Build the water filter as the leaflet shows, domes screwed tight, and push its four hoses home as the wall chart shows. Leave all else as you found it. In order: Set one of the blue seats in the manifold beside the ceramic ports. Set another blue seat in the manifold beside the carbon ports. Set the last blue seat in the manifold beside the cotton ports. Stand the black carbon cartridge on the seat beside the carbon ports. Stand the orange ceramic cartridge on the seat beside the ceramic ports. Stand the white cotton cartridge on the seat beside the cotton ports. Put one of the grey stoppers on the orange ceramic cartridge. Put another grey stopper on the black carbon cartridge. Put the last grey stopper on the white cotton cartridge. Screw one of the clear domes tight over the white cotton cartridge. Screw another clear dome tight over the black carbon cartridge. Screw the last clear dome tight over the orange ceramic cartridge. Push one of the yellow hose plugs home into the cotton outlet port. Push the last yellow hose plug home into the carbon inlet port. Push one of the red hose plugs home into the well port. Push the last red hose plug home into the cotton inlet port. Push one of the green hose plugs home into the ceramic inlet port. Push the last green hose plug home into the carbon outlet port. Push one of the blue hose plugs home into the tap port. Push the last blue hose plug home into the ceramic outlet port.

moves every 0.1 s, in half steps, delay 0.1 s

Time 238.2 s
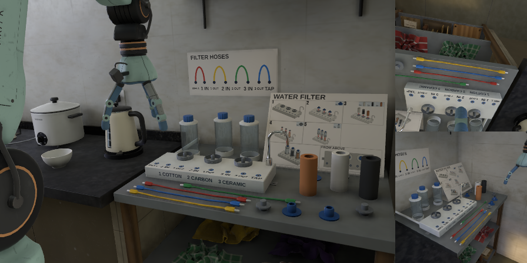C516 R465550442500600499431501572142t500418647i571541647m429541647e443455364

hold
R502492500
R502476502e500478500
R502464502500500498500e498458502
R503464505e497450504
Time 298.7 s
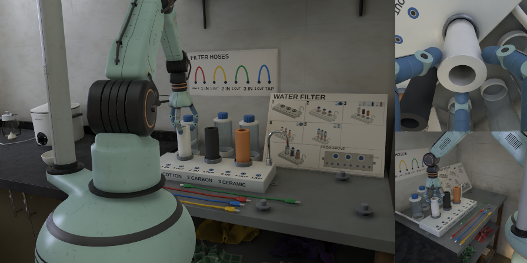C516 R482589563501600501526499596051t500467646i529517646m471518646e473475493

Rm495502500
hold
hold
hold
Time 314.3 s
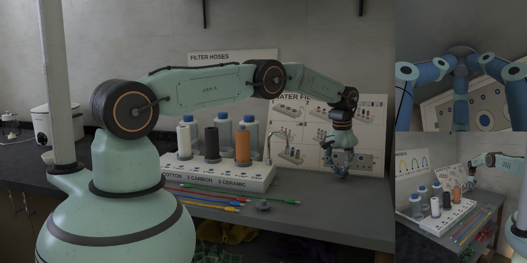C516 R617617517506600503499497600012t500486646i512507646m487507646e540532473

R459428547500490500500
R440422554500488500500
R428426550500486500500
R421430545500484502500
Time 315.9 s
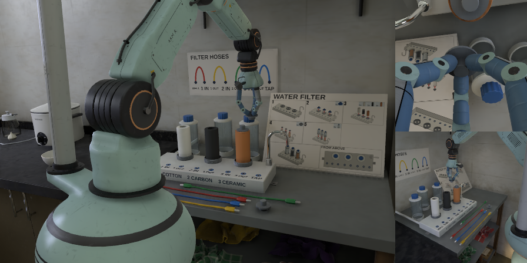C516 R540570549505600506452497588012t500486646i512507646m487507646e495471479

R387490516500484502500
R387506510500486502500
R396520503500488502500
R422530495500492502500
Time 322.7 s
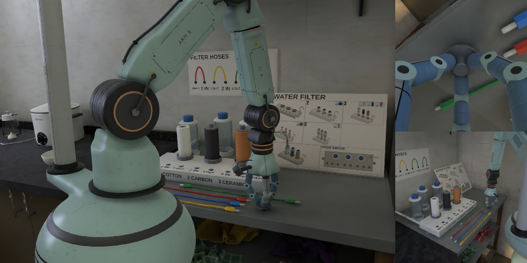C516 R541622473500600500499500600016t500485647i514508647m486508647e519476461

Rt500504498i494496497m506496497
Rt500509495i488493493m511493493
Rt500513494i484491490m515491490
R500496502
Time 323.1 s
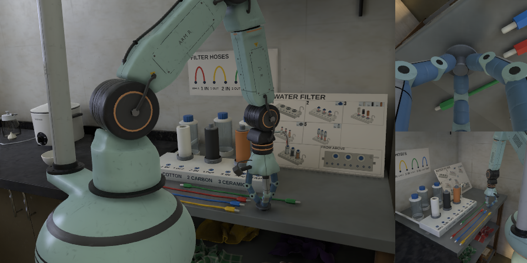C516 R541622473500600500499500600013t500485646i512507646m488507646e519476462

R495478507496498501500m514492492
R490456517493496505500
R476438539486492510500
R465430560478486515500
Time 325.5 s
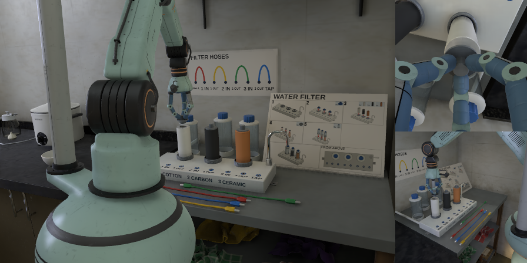C516 R482575563500600499425501567012t500486646i512507646m488507646e472470488

hold
hold
R500510500
R500520502498500498500
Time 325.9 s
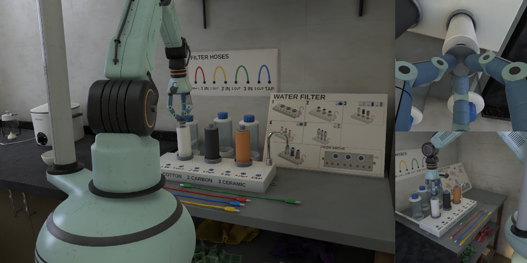C516 R482576563501600500425500566012t500486646i512507646m488507646e472471488

R500528502496500497500
R500530500
R500518500
hold
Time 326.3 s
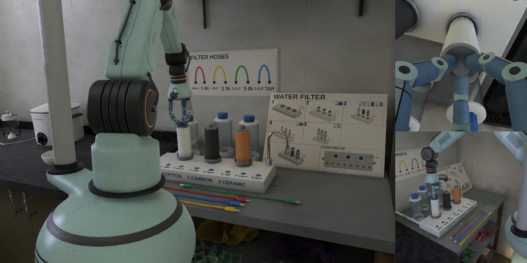C516 R482582563502600498425502566012t500486646i512507646m488507646e472473491

R500502500
hold
Rt500509495i490493494m510494494
Rt500503498i496498498m504498498
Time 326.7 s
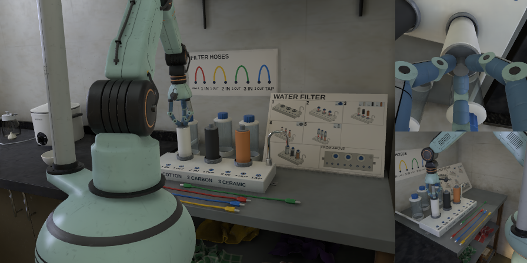C516 R482582563502600499425502566012t500485646i512507646m488507646e472473491

Rt500499500i501501500m499501500
R500500500t500497500i503502500m497502500
Rt500495500i504502500m496502500
Rt500482500i516509500m484509500
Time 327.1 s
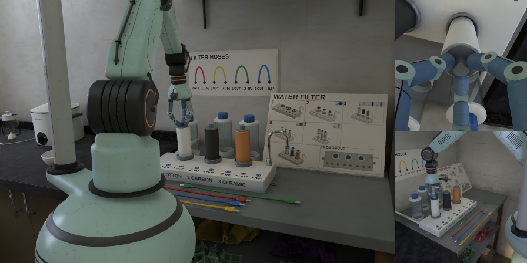C516 R482582563502600499425502566019t500482646i515509646m485509646e472473491

Rt500472501i524514501m476514501
Rt500467501i530517501m470517501
hold
hold
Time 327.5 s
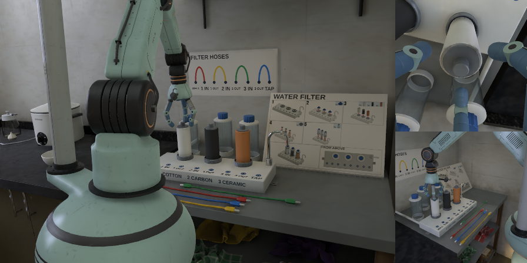C516 R482582563502600499425502566085t500448647i543525647m457525647e472473491

hold
hold
hold
hold
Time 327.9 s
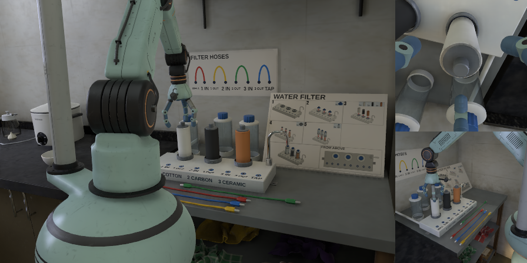C516 R482582563502600499425502566094t500445647i548527647m452527647e472473491

R500496500
R502480502
R501464508
R503464533
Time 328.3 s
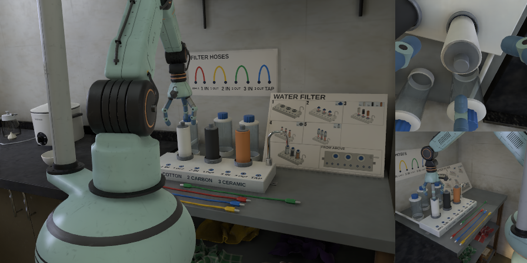C516 R482577564502600499425502566094t500445647i548527647m452527647e472472490

R508470560500498500500
R514478589502496502500
R515482605502496502500
R513492605502496500500
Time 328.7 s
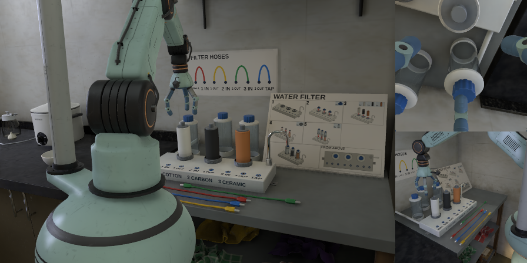C516 R485572581501600499424501565094t500445647i548527647m452527647e473484500

R512504597502496500500
R510522570
R506530545502498500500
R503520523
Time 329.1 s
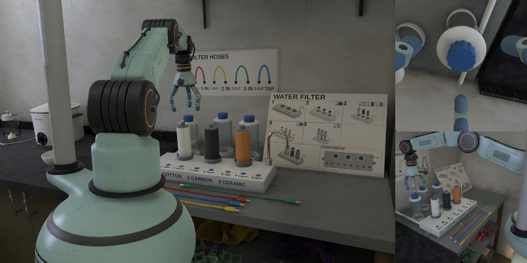C516 R487575597500600499422501563094t500445647i548527647m452527647e473507512

hold
hold
hold
R502524502
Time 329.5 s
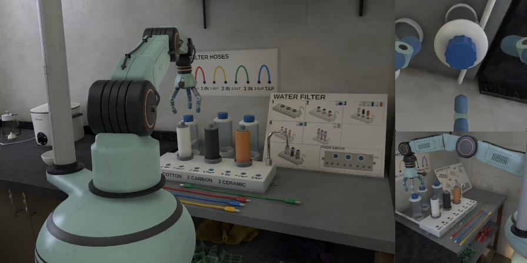C516 R487576598500600500422500563094t500445647i548527647m452527647e473508512

R502548502
R500558500
R500554500
R500552500
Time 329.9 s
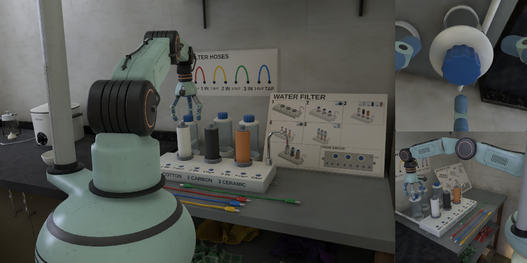C516 R487587598500600500422500563094t500445647i548527647m452527647e474511513

R500548500
R500528502
R500510500
hold
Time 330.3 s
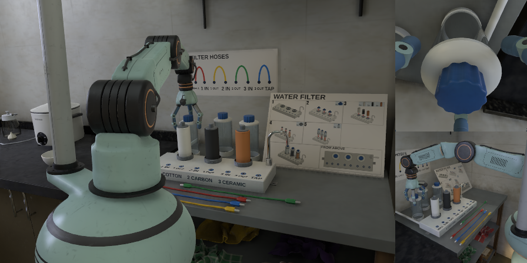C516 R487593598500600500422500563094t500445647i548527647m452527647e474514514

hold
Rt500506500i495498500m505497500
Rt500512500i490494500m510494500
Ri490494500m510494500
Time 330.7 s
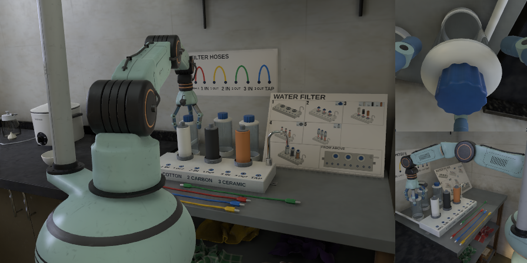C516 R487593598500600500422500563089t500448647i546526647m454526647e474514514

Rt500511500i490494500m510494500
Rt500505499i494496499m506497499
Rt500517496i479488494m521488494
Rt500528491i465480486m534480486
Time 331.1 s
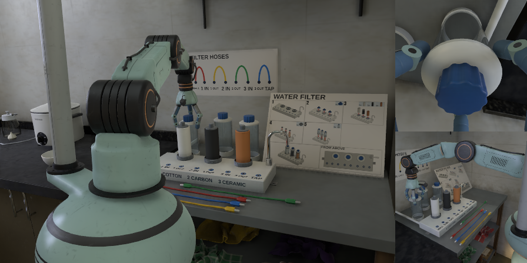C516 R487593598500600500422500563074t500455647i539523647m461522647e474514514

Rt500531489i462478483m537479483
R502496500t500530490
R506482501502502500500
R512466502506506501500i463477483m536478484
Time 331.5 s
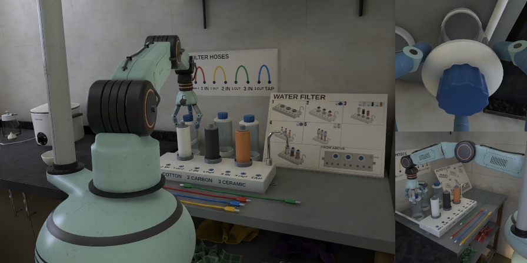C516 R487592598500600500422500563072t500457646i539523646m462522646e474513514

R523446497510516499500
R534428489514528498500
R532414476518538501500
R521406465520546503500
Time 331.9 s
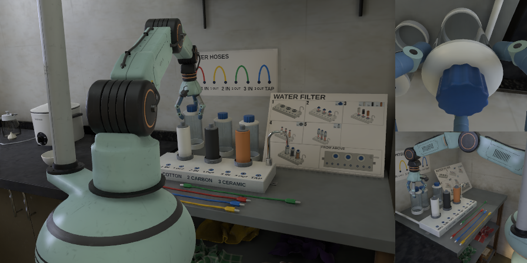C516 R493578596502599511436493576072t500457646i538523646m462522646e477496506

R510402455518552505500
R503404448511554508500
R496410445505556511500
R490412444498556512500
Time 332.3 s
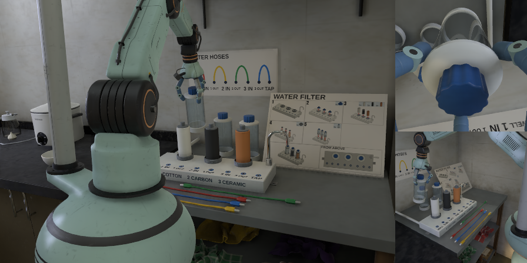C516 R494558586503598520472482594072t500457646i538523646m462522646e476474491

R482418439490554511500
R475424436484552510500
R467440435480544509500i464476484m537479484
R461460436479538507500
